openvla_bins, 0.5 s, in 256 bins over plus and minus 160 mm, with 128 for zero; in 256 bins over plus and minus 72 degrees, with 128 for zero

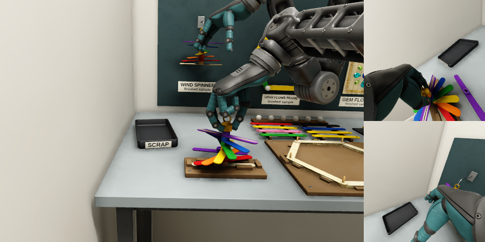R 88 -212 771, -31 95 3, -69 -25 68, 96, tips 15 -12 123, 21 106 124, 4 106 125, -13 107 122. L 101 8 600, -3 95 32, 100 1 7, 17, tips 15 -32 124, 23 -65 125, 5 -63 125, -10 -43 55. Camera 300, 3 -95 -31

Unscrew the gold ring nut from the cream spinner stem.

128 128 128 128 128 128 255 128 128 128 128 128 128 128 128 128 128 128 128 128 127 128 129 99 118 70 127 147 133 129 115 131 128 117 131 128 128 128
